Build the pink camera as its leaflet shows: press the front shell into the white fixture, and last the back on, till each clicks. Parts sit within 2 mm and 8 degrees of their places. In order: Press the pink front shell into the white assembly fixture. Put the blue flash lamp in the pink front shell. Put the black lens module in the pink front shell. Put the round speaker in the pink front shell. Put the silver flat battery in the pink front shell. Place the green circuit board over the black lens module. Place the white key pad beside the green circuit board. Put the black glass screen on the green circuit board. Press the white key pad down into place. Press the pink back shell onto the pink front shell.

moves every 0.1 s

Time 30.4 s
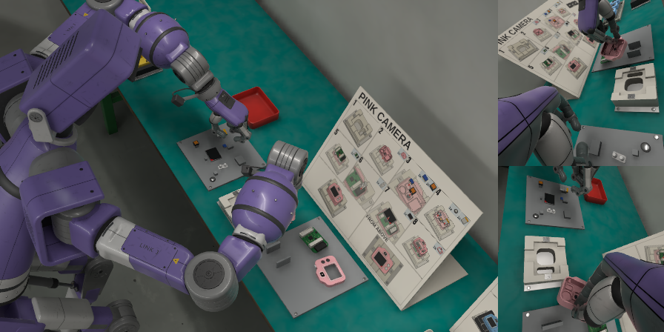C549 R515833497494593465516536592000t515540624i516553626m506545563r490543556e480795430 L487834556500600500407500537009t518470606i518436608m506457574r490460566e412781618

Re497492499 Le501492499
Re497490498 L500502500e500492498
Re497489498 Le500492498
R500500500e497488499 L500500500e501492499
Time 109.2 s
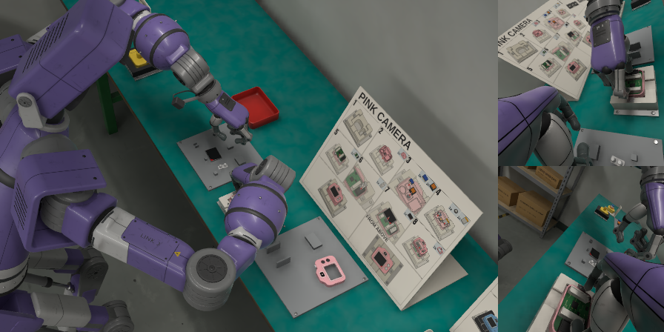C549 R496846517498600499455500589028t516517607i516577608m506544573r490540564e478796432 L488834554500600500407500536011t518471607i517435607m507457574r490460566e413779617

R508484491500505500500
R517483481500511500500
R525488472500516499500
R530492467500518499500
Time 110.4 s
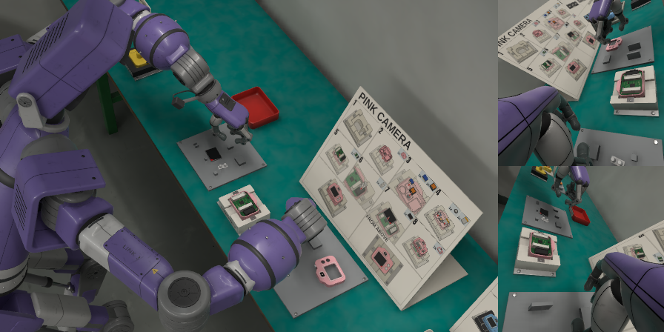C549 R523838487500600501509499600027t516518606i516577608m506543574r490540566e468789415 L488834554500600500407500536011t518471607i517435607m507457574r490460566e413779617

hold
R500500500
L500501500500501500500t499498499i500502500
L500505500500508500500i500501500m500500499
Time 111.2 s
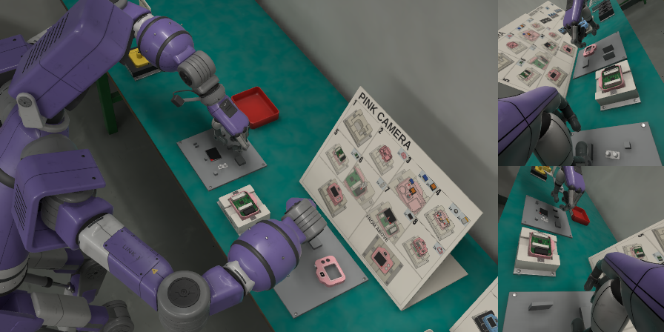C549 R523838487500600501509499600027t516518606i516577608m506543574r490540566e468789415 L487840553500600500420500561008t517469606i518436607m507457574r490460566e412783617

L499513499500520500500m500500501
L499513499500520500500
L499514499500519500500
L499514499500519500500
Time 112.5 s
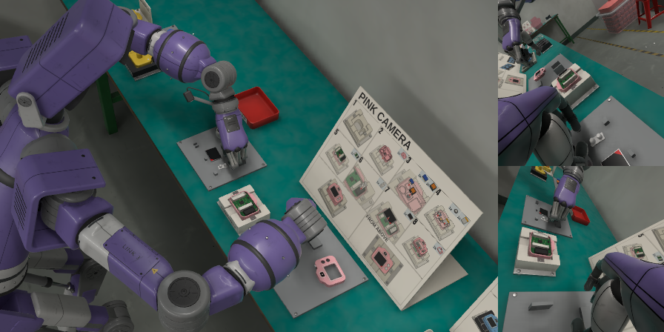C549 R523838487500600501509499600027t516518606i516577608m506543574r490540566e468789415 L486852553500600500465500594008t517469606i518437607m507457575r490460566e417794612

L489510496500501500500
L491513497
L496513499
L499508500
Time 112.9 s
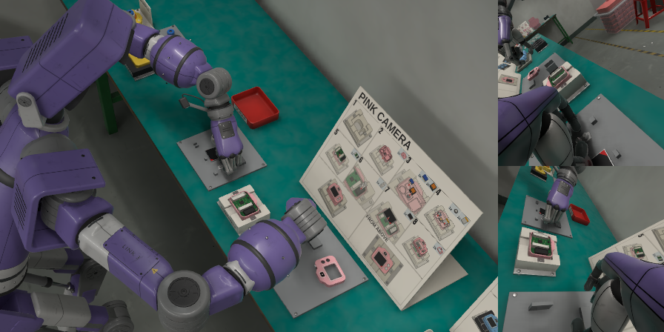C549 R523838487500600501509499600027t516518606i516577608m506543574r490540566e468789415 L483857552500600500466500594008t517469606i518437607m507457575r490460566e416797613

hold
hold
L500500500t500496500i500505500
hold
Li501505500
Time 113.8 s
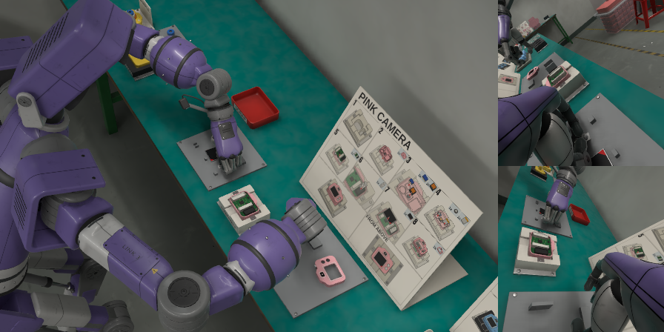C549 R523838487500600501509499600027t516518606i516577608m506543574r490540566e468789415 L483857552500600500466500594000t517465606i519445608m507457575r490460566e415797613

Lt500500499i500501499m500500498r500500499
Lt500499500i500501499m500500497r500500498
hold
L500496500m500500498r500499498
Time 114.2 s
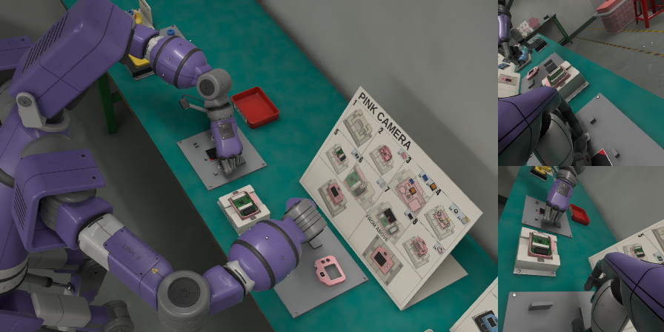C549 R523838487500600501509499600027t516518606i516577608m506543574r490540566e468789415 L483857552500600500466500594000t517464606i519446607m507456572r490460564e415797613

L500489500i500501500
L500487500
L500492500
Lt500495500i500502501m499500503r500501503
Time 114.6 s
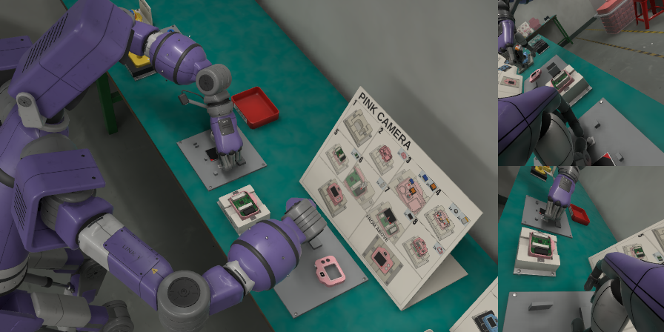C549 R523838487500600501509499600027t516518606i516577608m506543574r490540566e468789415 L483853552500600500466500594000t517464606i519447607m507456571r490459563e415795613

hold
hold
Lt500506501i499491500
Lt500510501i498489499
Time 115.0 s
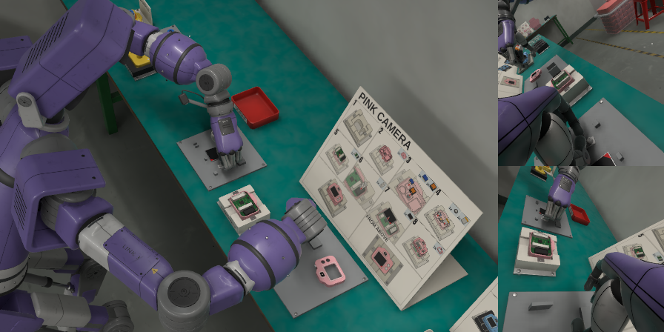C549 R523838487500600501509499600027t516518606i516577608m506543574r490540566e468789415 L483853552500600500466500594000t517463607i519444608m506456574r490460566e415795613

Li499490500
Lt500505500
Lt500501499
hold
L503498501
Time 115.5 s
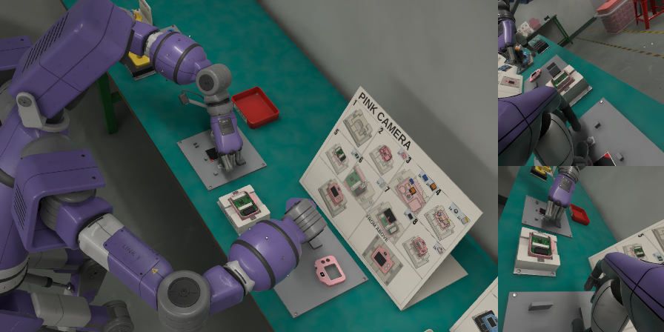C549 R523838487500600501509499600027t516518606i516577608m506543574r490540566e468789415 L483853552500600500466500594008t517470606i518437608m506456574r490460566e415795613

L509495503
L510495503
L506498502
hold
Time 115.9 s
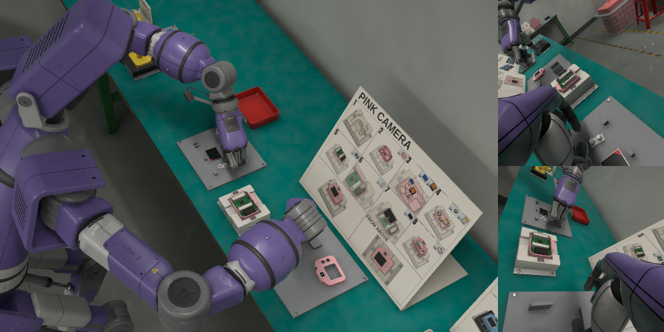C549 R523838487500600501509499600027t516518606i516577608m506543574r490540566e468789415 L486851553500600500466500594008t517469606i518437608m506456574r490460566e417795612

hold
hold
L494505498500503500500e499499501
L489510497500506500500
L491513498500505500500
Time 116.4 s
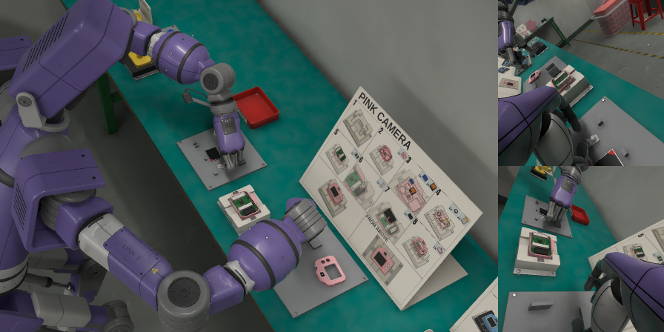C549 R523838487500600501509499600027t516518606i516577608m506543574r490540566e468789415 L484853552500600500470500595008t517469606i518437608m506456574r490460566e417795612

L497513500500503500500
L500508500
hold
hold
Lt500495500i500505500
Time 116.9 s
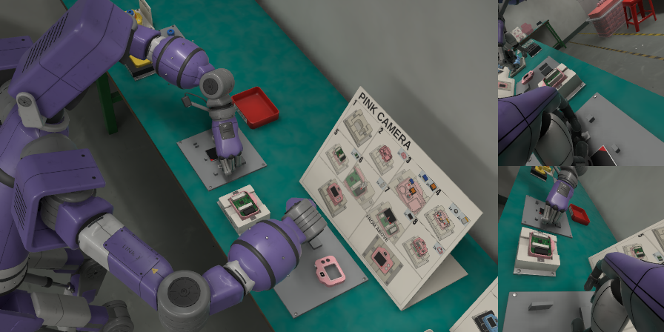C549 R523838487500600501509499600027t516518606i516577608m506543574r490540566e468789415 L483857552500600500473500596008t517469606i518437608m506456574r490460566e416797612

L500500500
Li500506499
Li501506499
Li501506500
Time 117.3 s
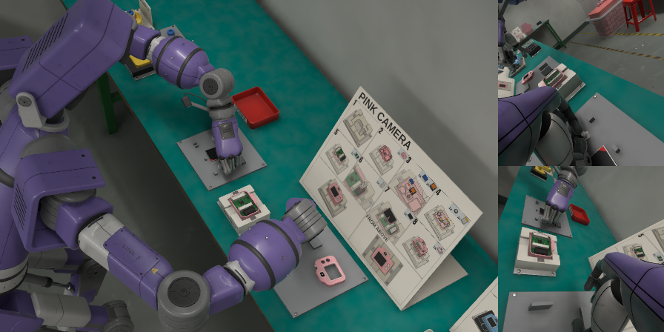C549 R523838487500600501509499600027t516518606i516577608m506543574r490540566e468789415 L483857552500600500473500596000t517465606i518442608m506457574r490460566e416797612

Lt500502500i500501500
Lt501501499i500500499m500500499r500500499
Lm500500498r500500498
Lt500498499i500502499
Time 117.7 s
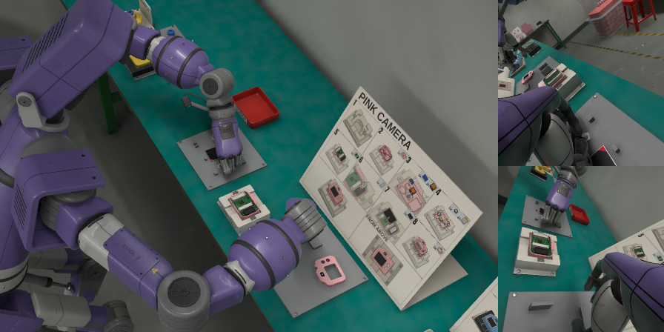C549 R523838487500600501509499600027t516518606i516577608m506543574r490540566e468789415 L483857552500600500473500596001t518466606i519444608m506456573r490460565e416797612

Lm500500498r500500498
L500496500t499496501i500504501m500500502r500500502
L500488500t500499500i500500501
L500487500t500499500i500501500m500500501r500500501
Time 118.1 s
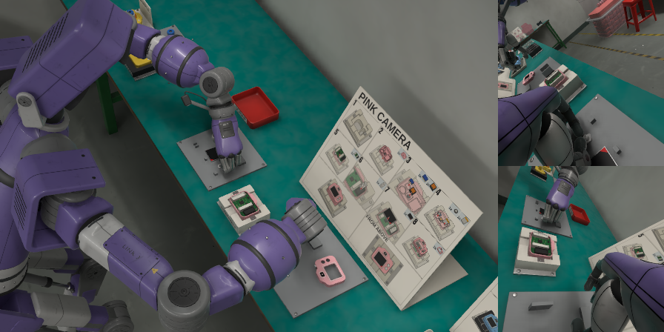C549 R523838487500600501509499600027t516518606i516577608m506543574r490540566e468789415 L483855552500600500473500596000t517463606i519446608m506457573r490460565e416796612

L500493500t500499500i500502500m500500501r500500501
Lt500496501i500503500
hold
Lt500495500
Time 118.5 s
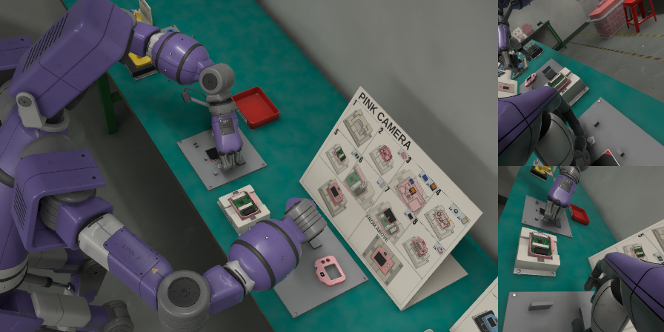C549 R523838487500600501509499600027t516518606i516577608m506543574r490540566e468789415 L483853552500600500473500596000t517461607i519448608m506457574r490460566e416796612

Lt500505499i499493499
Lt501510500i499489499
hold
Lt500506500
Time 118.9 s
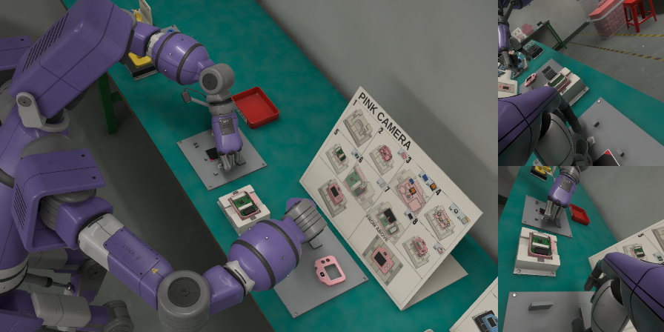C549 R523838487500600501509499600027t516518606i516577608m506543574r490540566e468789415 L483853552500600500473500596006t518468607i518438608m506457574r490460566e416796612

hold
hold
L503498501
L509495503
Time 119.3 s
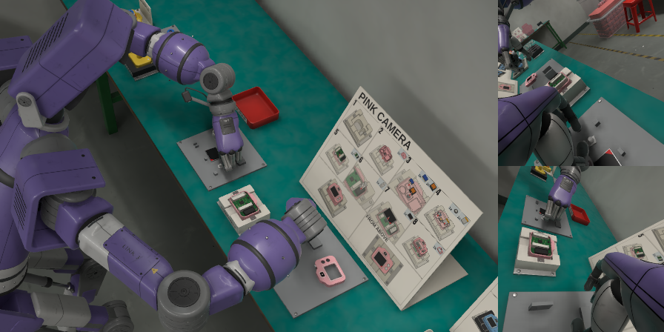C549 R523838487500600501509499600027t516518606i516577608m506543574r490540566e468789415 L484852552500600500473500596008t518470606i518437608m506457574r490460566e417796612

L510495503
L506497501
hold
hold
hold
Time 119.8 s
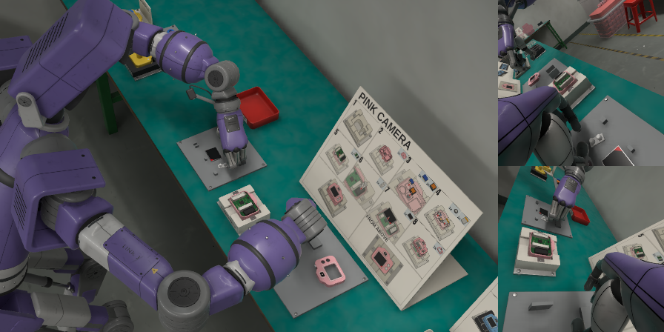C549 R523838487500600501509499600027t516518606i516577608m506543574r490540566e468789415 L486851553500600500473500596008t518470606i518437608m506457574r490460566e418795611

L499498500500493500500t500502500i500498500
L499497501500487500500e493492508
L499497501500483500500
L499499501500482500500
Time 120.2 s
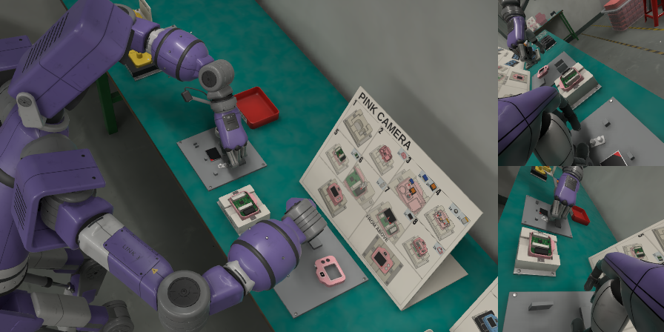C549 R523838487500600501509499600027t516518606i516577608m506543574r490540566e468789415 L486850553500600500458500591011t518472606i518435608m506457574r490460566e416793613

L498499501500482500500
L498499502500481500500
L498499502500481500500
L498500502500481500500e495489505
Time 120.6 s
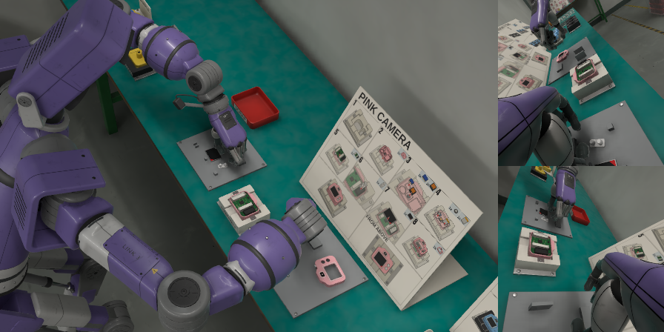C549 R523838487500600501509499600027t516518606i516577608m506543574r490540566e468789415 L485850554500600500437500578011t518472606i518435608m506457574r490460566e412790617

L498500501500482500500
L498500501500481500500
L498500501500481500500
L498500501500481500500
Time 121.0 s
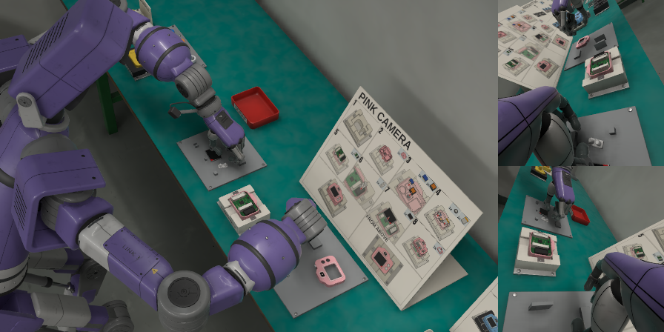C549 R523838487500600501509499600027t516518606i516577608m506543574r490540566e468789415 L484850554500600500417500555011t518472606i518435608m506457574r490460566e411787618

L498500501500481500500
L498500501500482500500
L498500502500482500500
L498500501500481500500
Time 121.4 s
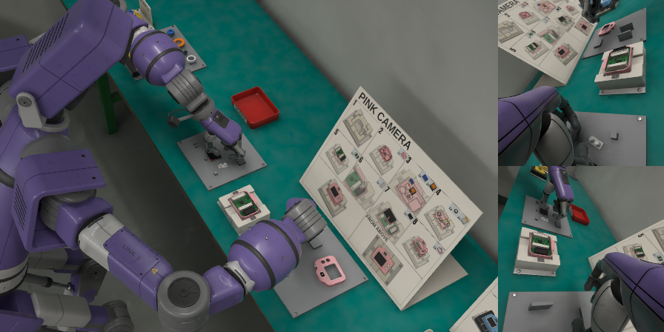C549 R523838487500600501509499600027t516518606i516577608m506543574r490540566e468789415 L483850555500600500406500534011t518472606i518435608m506457574r490460566e411789618

L498500501500481500500
L498500501500481500500e505502496
L498500501500481500500
L498500502501481500500
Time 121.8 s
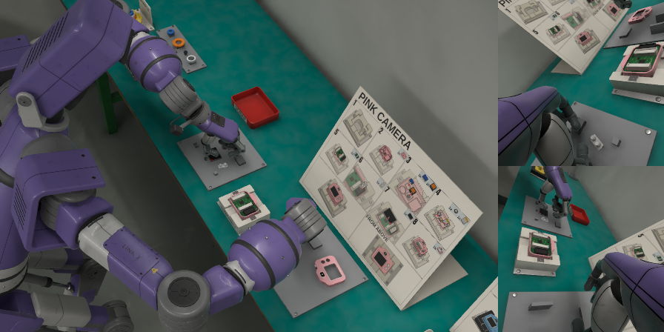C549 R523838487500600501509499600027t516518606i516577608m506543574r490540566e468788415 L483850556500600500400500503011t518472606i518435608m506457574r490460566e412791616

L498501501500482500500
L498500501500483500500
L499500501500489500500
L500500500501496500500
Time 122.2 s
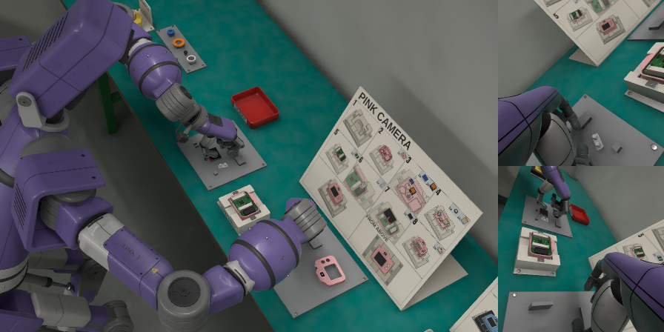C549 R523838487500600501509499600027t516518606i516577608m506543574r490540566e468789415 L482850556500600500402500481011t518472606i518435608m506457574r490460566e415793614

hold
hold
L501505494500500500500
L502511489500499500500
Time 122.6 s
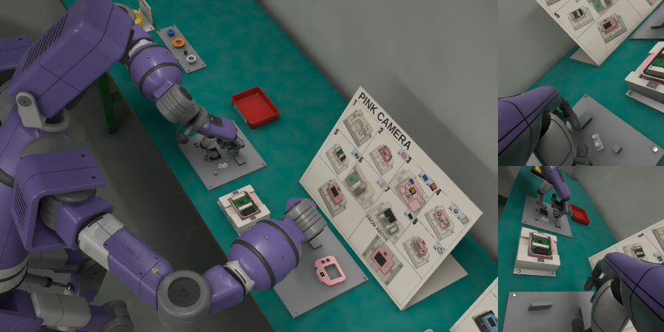C549 R523838487500600501509499600027t516518606i516577608m506543574r490540566e468789415 L482850555500600500402500480011t518472606i518435608m506457574r490460566e416794613

L502514491e508506492
L501513497
L500507499
hold
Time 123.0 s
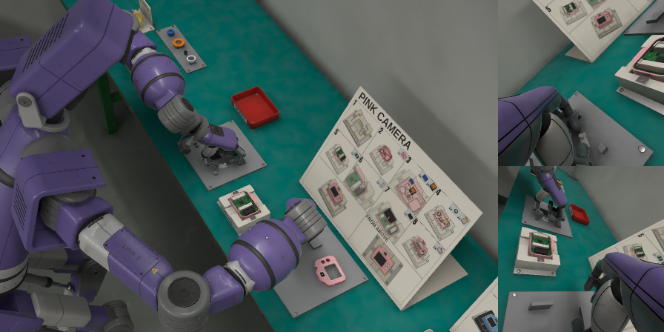C549 R523838487500600501509499600027t516518606i516577608m506543574r490540566e468789415 L483855553500600500402500479011t518472606i518435608m506457574r490460566e418796611

L500500500
Lt500497500i500503500
Lt500495500i500505500
hold
Li500505500
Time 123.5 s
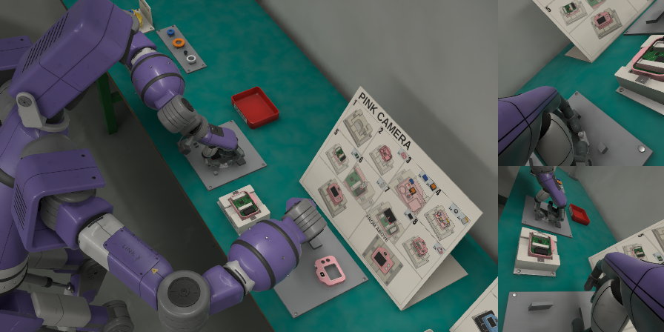C549 R523838487500600501509499600027t516518606i516577608m506543574r490540566e468789415 L483855553500600500402500479006t518468606i518438608m506457574r490460566e418796611

Lt500502500i500501500
Lt500501499i500502499m500500499r500500498
Lt500499499i500502499m500500498
Lm500500498r500500497
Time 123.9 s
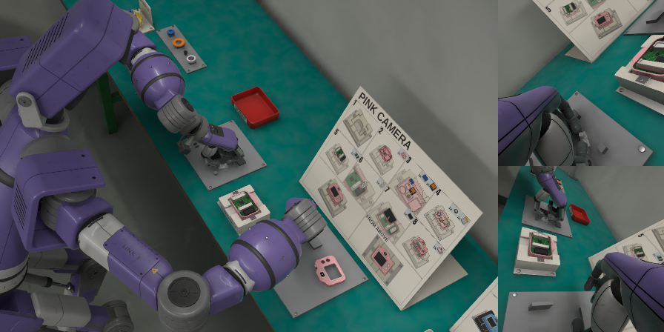C549 R523838487500600501509499600027t516518606i516577608m506543574r490540566e468789415 L483855553500600500402500479006t517469606i518439608m506457573r490460565e418796611

Lm500499498
L497499499
L494498499m500500499r500499499
L493499498m500500499
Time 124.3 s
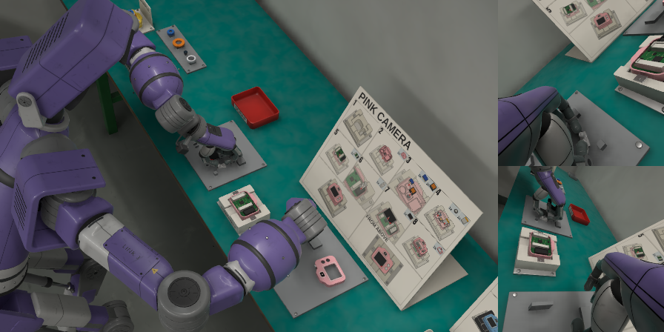C549 R523838487500600501509499600027t516518606i516577608m506543574r490540566e468789415 L481855553500600500402500479006t518469606i518439608m506456571r490459563e417796611

L493501498
Lt500500499i500501500r500501500
L498501500t500501500i500499500m500500501r500501501
Lt500502500i500498500
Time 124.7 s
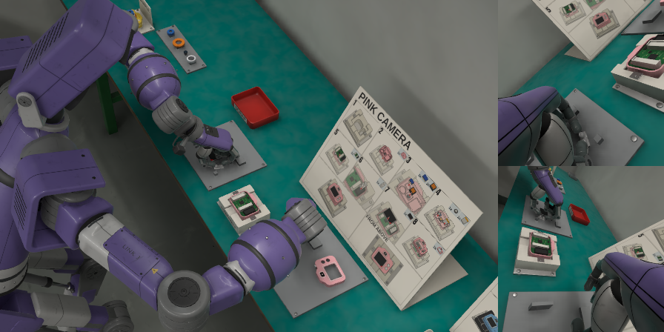C549 R523838487500600501509499600027t516518606i516577608m506543574r490540566e468789415 L479855552500600500402500479007t518469606i518439608m506456571r490460563e417796612

Lt500503501i500497500
Lt499506500i499493499m500500501r500500501
Lt499504500m500500502r500500502
Lt500502500m500500502r500500502
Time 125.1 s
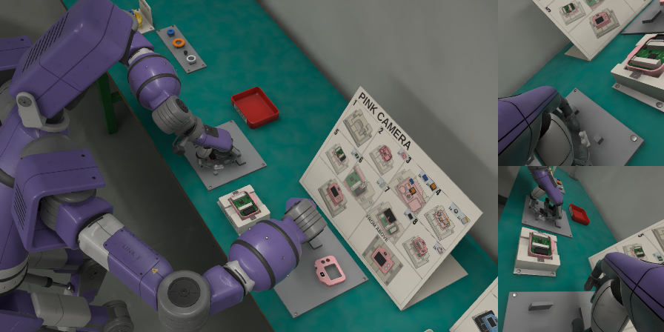C549 R523838487500600501509499600027t516518606i516577608m506543574r490540566e468789415 L479855552500600500402500479015t517474606i517433608m506456572r490460564e417796612

Li500499500m500500502r500500502
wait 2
L501504500500501500500
L502507499500502500500
L501506499
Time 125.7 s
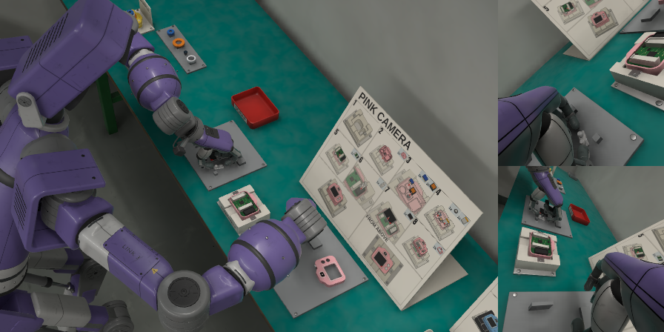C549 R523838487500600501509499600027t516518606i516577608m506543574r490540566e468789415 L480857552500600500402500480015t517474607i517432608m506456574r490460566e417797612

hold
hold
Lt500497500i500503501
Lt500495500i500505501
Li500505500
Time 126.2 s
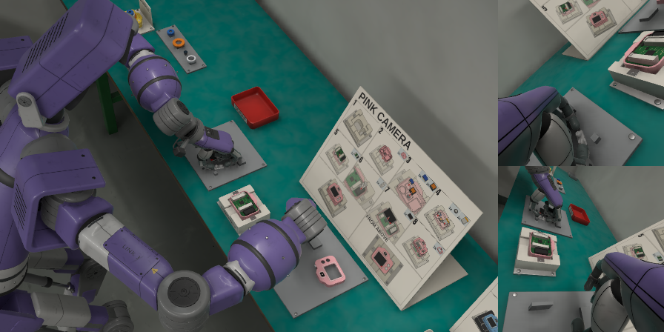C549 R523838487500600501509499600027t516518606i516577608m506543574r490540566e468789415 L480857552500600500402500481013t517473607i517433608m506456574r490460566e417797612

Li500505500
Lt500502499i500501499
Lt500501499i500502499m500500499r500500499
Lt500500499m500500498r500499498
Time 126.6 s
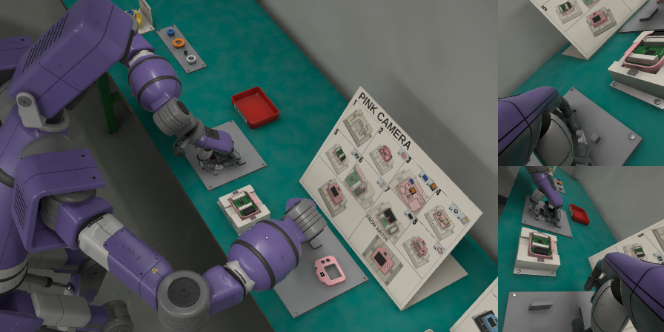C549 R523838487500600501509499600027t516518606i516577608m506543574r490540566e468789415 L480857552500600500402500481010t517471607i518436608m506456574r490460566e417798612

Li500502500m500500497
L500499500r500500498
L500493500
L500487500
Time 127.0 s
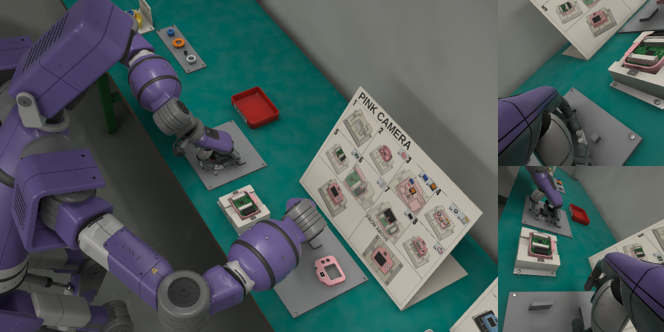C549 R523838487500600501509499600027t516518606i516577608m506543574r490540566e468789415 L480856552500600500402500481010t517472606i518437608m506456571r490460563e417797612

L500489500r500500499
hold
L501499500
hold
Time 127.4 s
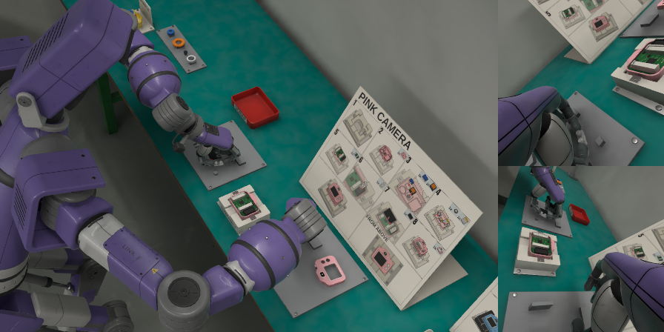C549 R523838487500600501509499600027t516518606i516577608m506543574r490540566e468789415 L480854552500600500402500481010t517472606i518437608m506456571r490460562e417796612

hold
hold
L502486496500497500500e506489498
L505473489499495500500
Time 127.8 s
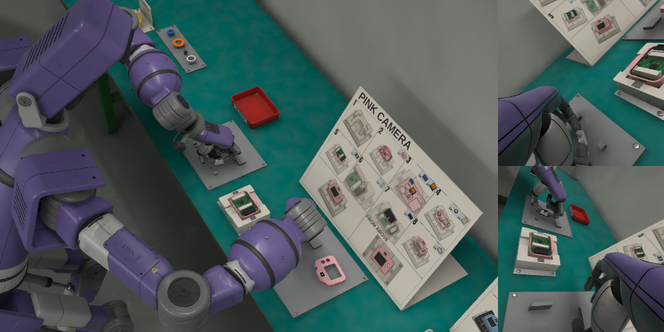C549 R523838487500600501509499600027t516518606i516577608m506543574r490540566e468789415 L480852552500600500402500479010t517472606i518437608m506456571r490460562e418794612

L511471475499493500500
L517479463499491500500
L521488455500490500500e537497456
L522496452500490500500e535499450
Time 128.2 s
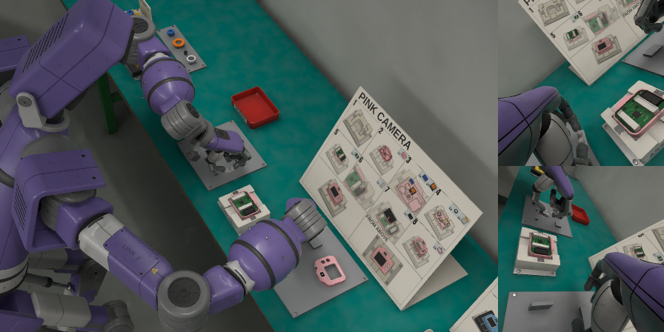C549 R523838487500600501509499600027t516518606i516577608m506543574r490540566e468789415 L488842535500600499406500466010t517472606i518437608m506456571r490460562e430791599

L522500451499491500500e531503446
L521501453499491499500e524503449
L520503457499491499500e519503450
L517506463500493499500
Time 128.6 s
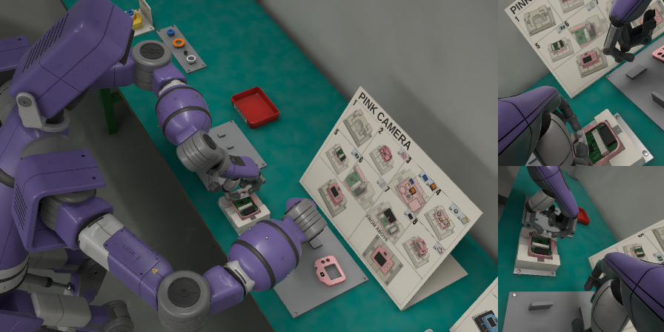C549 R523838487500600501509499600027t516518606i516577608m506543574r490540566e468789415 L497843516500600498412499453010t517472606i518437608m506456571r490460562e441792576

L511511475500495499500
L505513488500497499500
L502510496
hold
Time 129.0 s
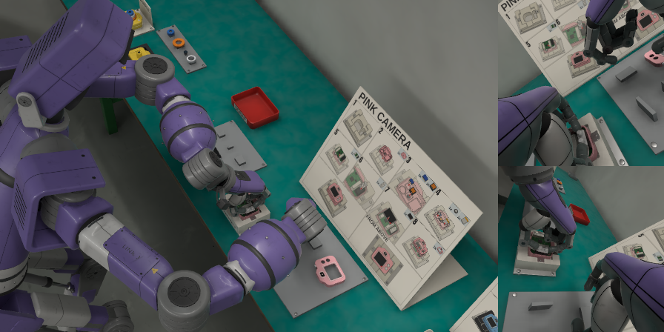C549 R523838487500600501509499600027t516518606i516577608m506543574r490540566e468789415 L499847511501600498413500450010t517472606i518437608m506456571r490460562e443795567

hold
hold
L500500501499498499500
L499501501498496499500
L499501501
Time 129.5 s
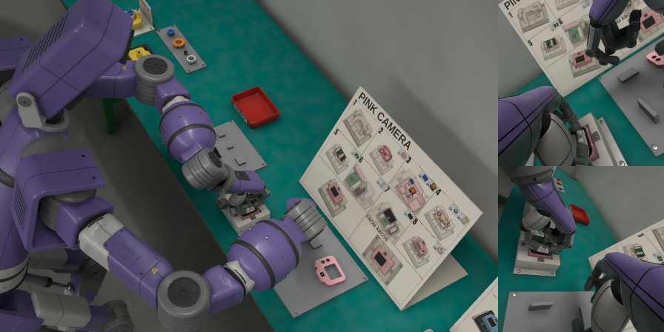C549 R523838487500600501509499600027t516518606i516577608m506543574r490540566e468789415 L499847511502600496415500448010t517472606i518437608m506456571r490460562e443795567

hold
L500500500500499500500
Lt500499500i500503499
hold
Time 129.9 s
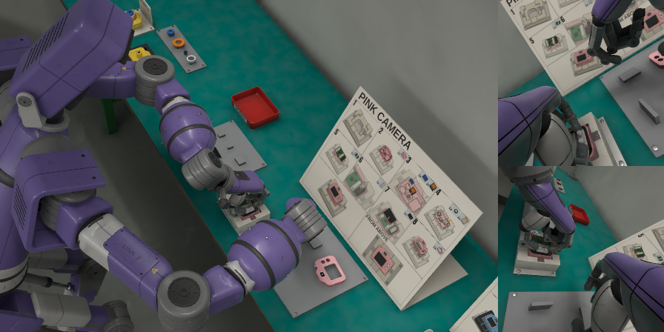C549 R523838487500600501509499600027t516518606i516577608m506543574r490540566e468789415 L499847511502600496416500446010t517472607i518437608m506456571r490460562e443796567

hold
hold
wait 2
Li500501499
Lt500500499i500501500
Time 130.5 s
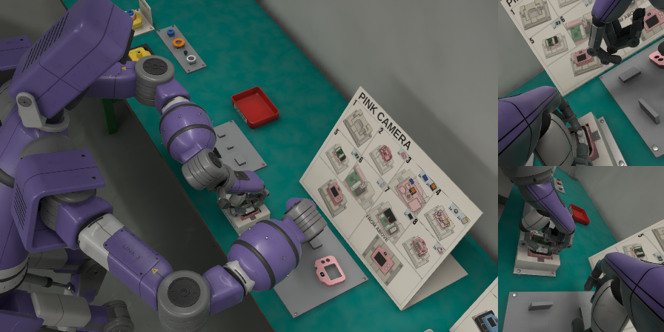C549 R523838487500600501509499600027t516518606i516577608m506543574r490540566e468789415 L499847511502600496416500446010t517471607i518437608m506456571r490460562e443796567

Lt500501500i500499500
Lt500502500i500498500
Lt500503501i500497500
Lt500501500i500496500m500500502r500500502
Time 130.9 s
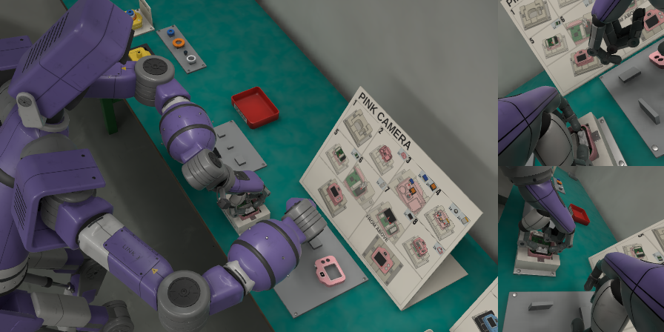C549 R523838487500600501509499600027t516518606i516577608m506543574r490540566e468789415 L499847511502600496416500447013t517473607i518435608m506456571r490460562e443796567

hold
Lt500499499m500500503r500500503
hold
hold
L500496500i500501500
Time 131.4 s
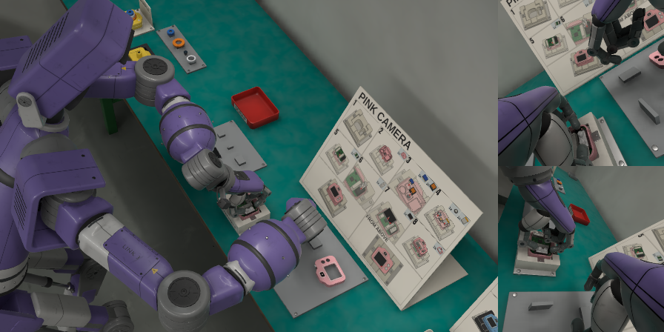C549 R523838487500600501509499600027t516518606i516577608m506543574r490540566e468789415 L499847511502600496416500446014t517473606i518432608m506456574r490460566e443796567

L500490500
L498487503
L495489508
L495492509
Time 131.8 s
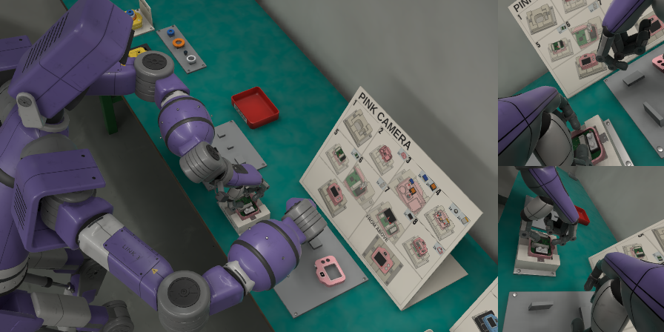C549 R523838487500600501509499600027t516518606i516577608m506543574r490540566e468789415 L497843513502600496416500447013t517473606i518433608m506456574r490460566e443794569

L497496506
hold
hold
L498498507500506500500t500502500i499497500e498494512
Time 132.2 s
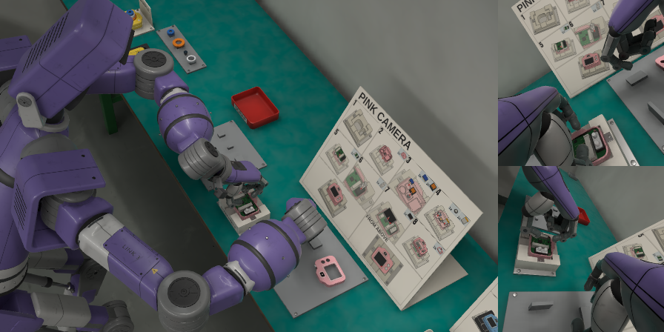C549 R523838487500600501509499600027t516518606i516577608m506543574r490540566e468789415 L497842514502600496415500447013t517473606i518433608m506456574r490460566e442793571

L495495514500513500500t499508500i498492499
L494496519500516500500t498509500i498491499
L493498520500517501500i499493500
L493499520501518501500t500503500
